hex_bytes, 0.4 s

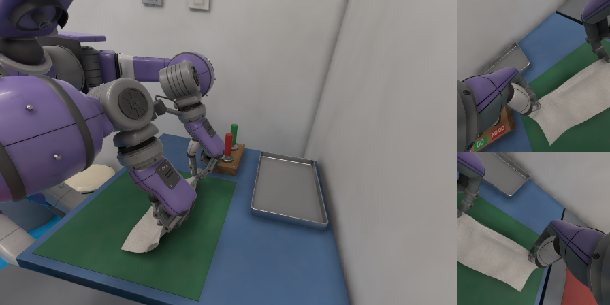R -89 327 310, -25 97 6, 94 26 -24, 0, tips 16 41 123, 16 55 124, 7 45 63, -10 43 56. L -47 328 477, -25 97 7, -94 -26 24, 0, tips 17 -39 124, 16 -53 125, 6 -45 63, -10 -43 55. Base. Camera 397, 4 48 87, 100 -9 0

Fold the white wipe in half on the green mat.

7FCA1090B80B7FF7FCFF88008008008008008008008008008008008007FE5F59127E57FB801FFF800800800800800800800800800800800800800800800
